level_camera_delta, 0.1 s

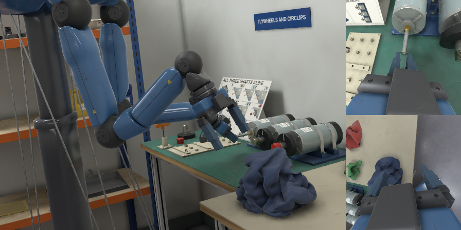R 122 302 1238, 41 90 -16, -76 24 -60, 94. L 199 485 1964, 56 68 47, 42 26 -87, 20. Camera 562, -2 18 98, 99 11 0

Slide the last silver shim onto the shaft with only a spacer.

R500500500 L524499511500500500495
